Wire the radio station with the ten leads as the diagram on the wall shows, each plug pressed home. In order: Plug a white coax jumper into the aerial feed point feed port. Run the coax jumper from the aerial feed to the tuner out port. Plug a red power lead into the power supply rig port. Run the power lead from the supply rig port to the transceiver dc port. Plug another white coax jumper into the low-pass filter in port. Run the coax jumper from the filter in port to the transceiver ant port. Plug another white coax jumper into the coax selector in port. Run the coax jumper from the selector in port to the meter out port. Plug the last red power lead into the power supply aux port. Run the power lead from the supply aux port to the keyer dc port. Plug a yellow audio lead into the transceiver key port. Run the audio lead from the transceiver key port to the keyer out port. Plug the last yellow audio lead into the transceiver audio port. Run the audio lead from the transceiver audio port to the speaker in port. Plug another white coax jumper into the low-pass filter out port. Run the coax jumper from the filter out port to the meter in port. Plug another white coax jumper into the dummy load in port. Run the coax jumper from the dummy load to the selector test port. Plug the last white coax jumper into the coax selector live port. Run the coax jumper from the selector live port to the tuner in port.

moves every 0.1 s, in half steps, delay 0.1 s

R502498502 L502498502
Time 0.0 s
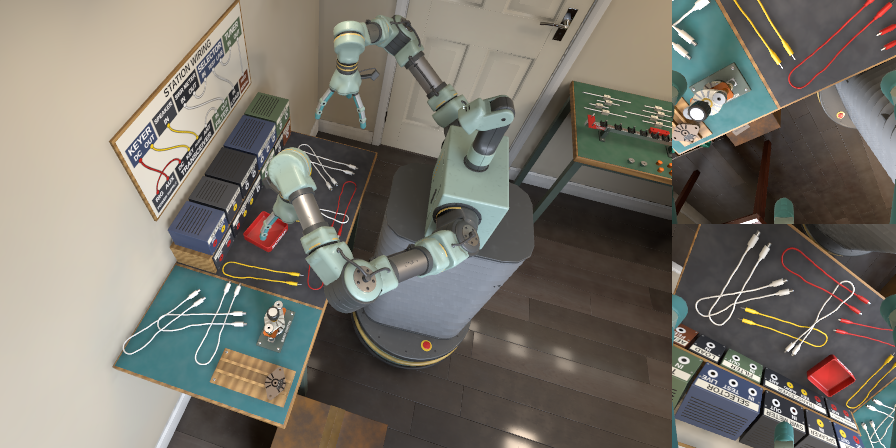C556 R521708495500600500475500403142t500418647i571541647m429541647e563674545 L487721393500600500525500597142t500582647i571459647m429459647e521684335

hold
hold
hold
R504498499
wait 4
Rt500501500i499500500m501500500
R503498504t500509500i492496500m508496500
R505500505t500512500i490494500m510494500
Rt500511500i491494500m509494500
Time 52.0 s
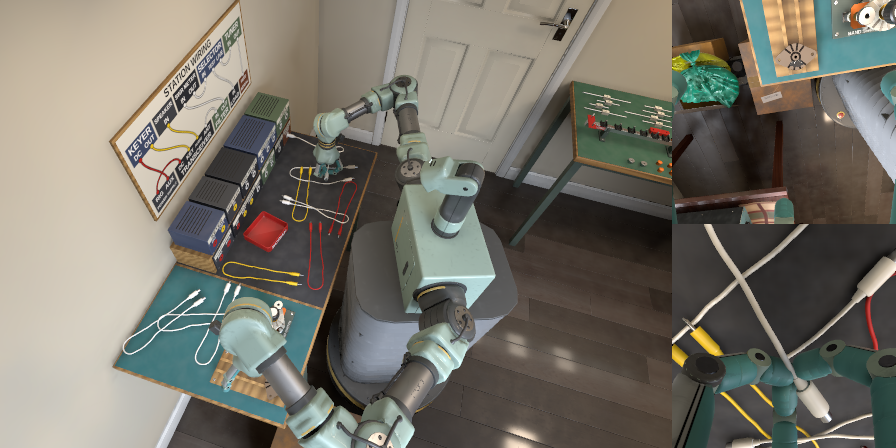C556 R509782504500600500536500407001t500500632i512509632m491506630e576713526 L473720306500600500496500600142t500582647i571459647m429459647e522684261

R490444567501550506500
R489458572502572508500
R488468575501586511500
R489474577499594512500
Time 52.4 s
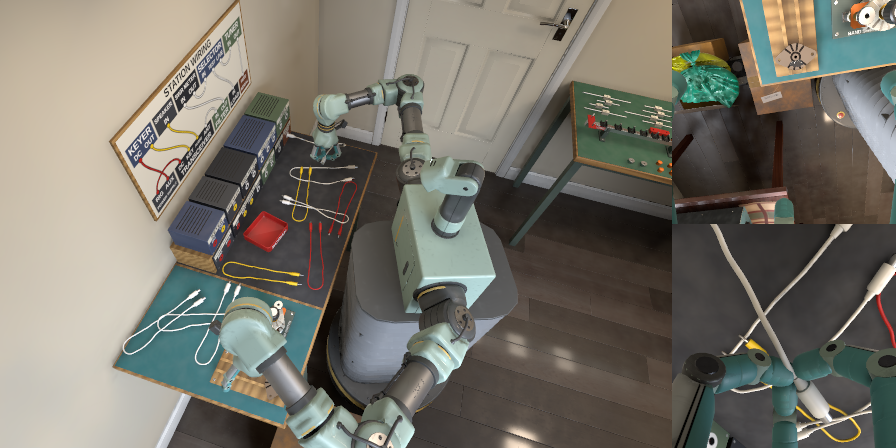C556 R507775514496600501507501400001t500500632i512509632m491506630e579711526 L474720306500600500496500600142t500582647i571459647m429459647e522684261

R489474579497596512500e511498499
R489474579495596513500
R489474577494596514500
R489476577494596514500
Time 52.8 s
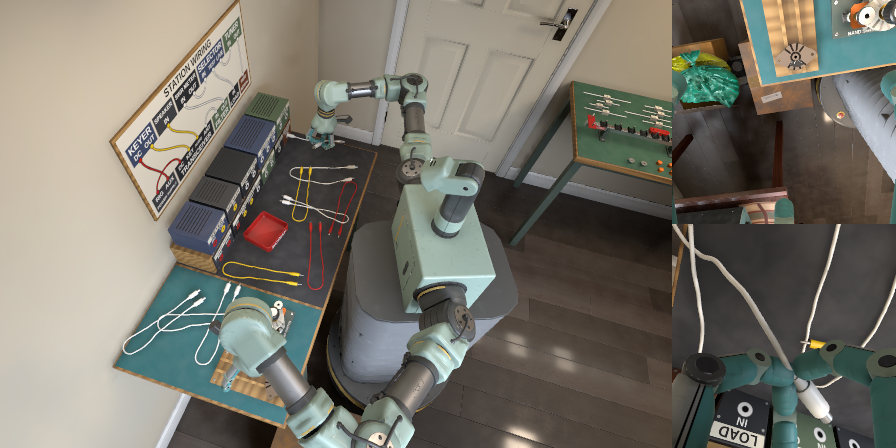C556 R505771530489599503446497416001t500500632i512509632m491506630e582710526 L473720307500600500496500600142t500582647i571459647m429459647e522684261

R487476578492596515500
R486476576492594515500
R482480573489590514500
R470492566490574512500
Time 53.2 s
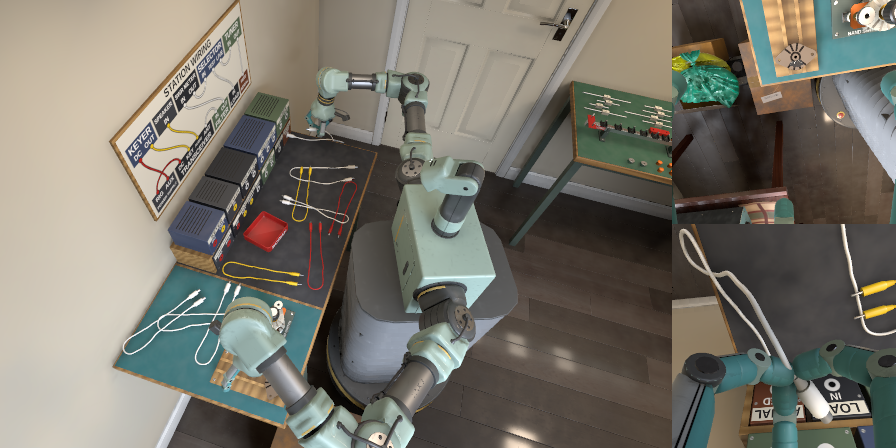C556 R502767543483598505410487458001t500500632i512509632m491506630e581709526 L473720307500600500496500600142t500582647i571459647m429459647e522684261

R456506555494554510500
R442520540496530506500
R438526528
R448520517
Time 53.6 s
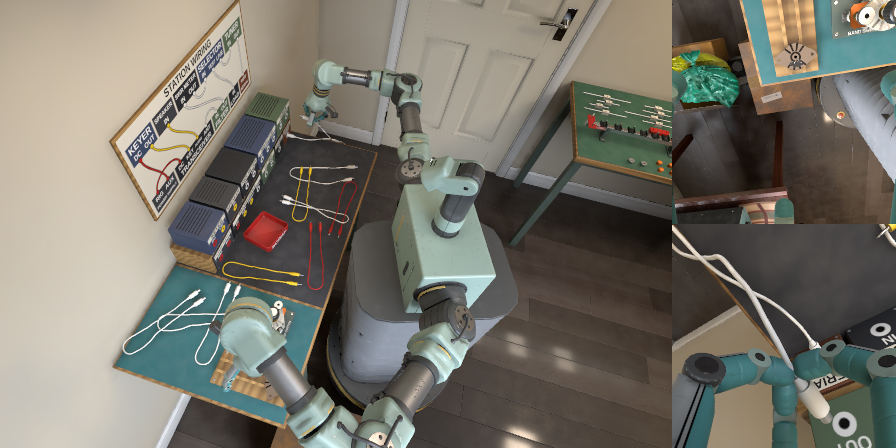C556 R493770551481598505403482482001t500500632i512509632m491506630e571713526 L473720307500600500496500600142t500582647i571459647m429459647e522684261

R465512510
hold
hold
R501496497
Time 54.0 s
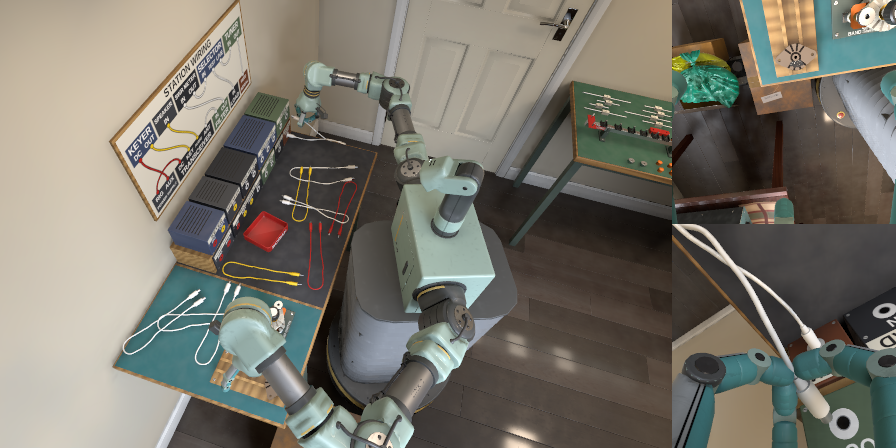C556 R488772553480598506403482482001t500500632i512509632m491506630e567715526 L473720307500600500496500600142t500582647i571459647m429459647e523684261

hold
hold
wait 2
R501496497
R498494496502500499500
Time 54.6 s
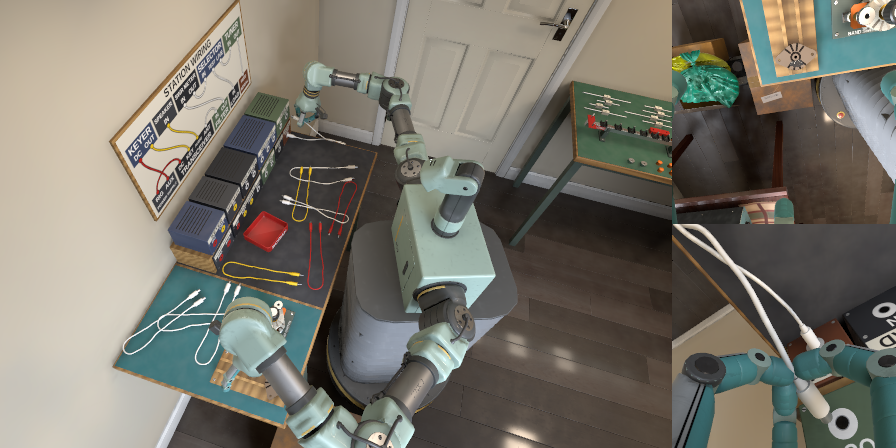C556 R488772553480598506403482482001t500500632i512509632m491506630e566715526 L473720307500600500496500600142t500582647i571459647m429459647e523684261

R496494495
R492494493
R492492493
R489492492
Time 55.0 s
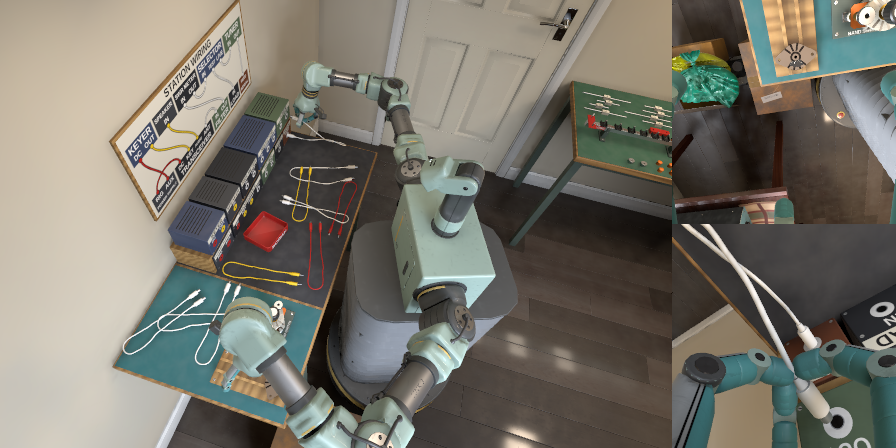C556 R487772552481598507403482481001t500500632i512509632m491506630e565715526 L473720307500600500496500600142t500582647i571459647m429459647e523684261

R490494494
R490498498
R492500502
R493500504
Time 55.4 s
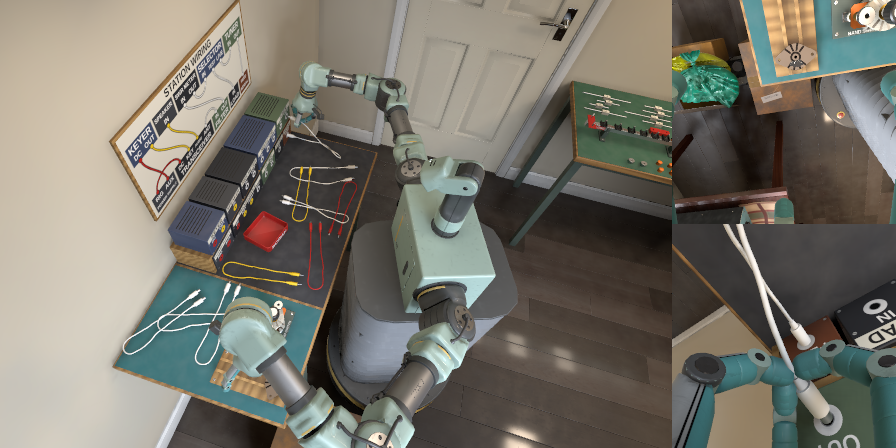C556 R484772552481598506403482481001t500500632i512509632m491506630e563716526 L473720307500600500496500600142t500582647i571459647m429459647e523684261

R493500504
R493502504
R493500504
R495498503
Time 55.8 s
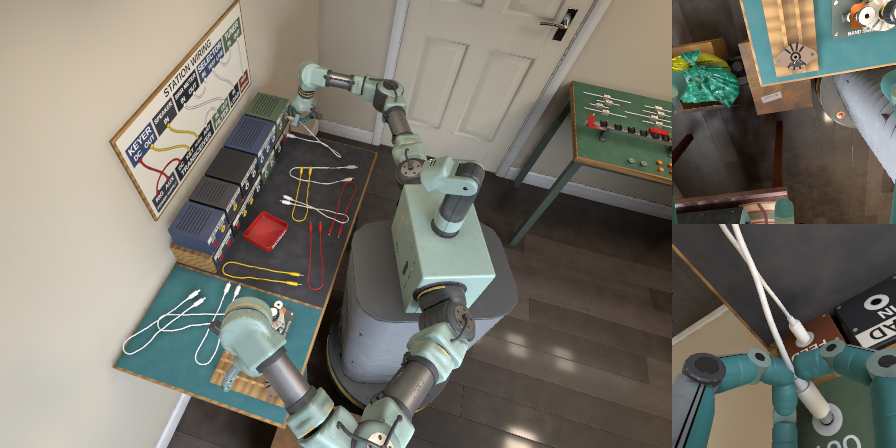C556 R483772553481598507403482482001t500500632i512509632m491506630e561717526 L473720307500600500496500600142t500582647i571459647m429459647e523684261

R496492502
R497488499t500516486m516490485
R496484497
R496482495
